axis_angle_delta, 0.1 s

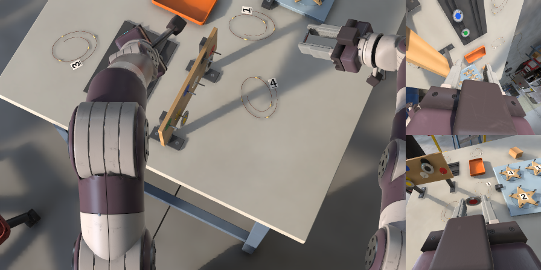R 682 -31 984, 23 85 -47, 97 -26 1, 37. L 557 285 1068, 54 10 -83, 61 64 47, 52. Base. Camera 70 77 2160, 29 6 -95, 20 -98 0

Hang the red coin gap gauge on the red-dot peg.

right position: -1.2 2.2 -0.4; rotation: -0.14 0.74 0.66 0.8; gripper: 2.6
left position: -0.1 1.1 -2.0; rotation: -0.43 0.87 0.25 8.1
